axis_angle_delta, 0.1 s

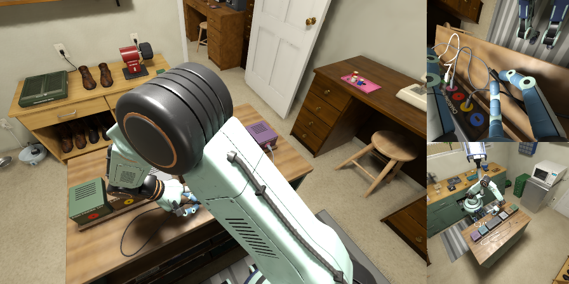R 325 113 904, -17 -63 -76, 16 74 -66, 70, tips 0 -107 132, 14 3 148, -8 -2 142. Base. Camera 45 177 1527, 60 -28 -75, -43 -90 0

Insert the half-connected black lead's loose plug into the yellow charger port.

position: -1.2 1.1 3.8; rotation: -0.16 0.22 0.96 7.5; gripper: 5.5; thumb: 0.0 0.0 0.0; index: -1.4 -0.3 -0.7; middle: 1.5 0.0 -0.8
base: 0.0 0.0 0.0
